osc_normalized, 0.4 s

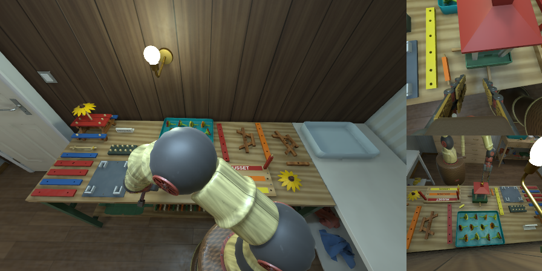R 464 268 119, 30 -17 -94, -47 -88 1, 44. Base. Camera 49 168 925, 63 -24 -74, -35 -94 0

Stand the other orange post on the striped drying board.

[0.304, 0.437, -0.115, -0.086, -0.190, 0.207, 0.33, 0.000, 0.000, 0.000]
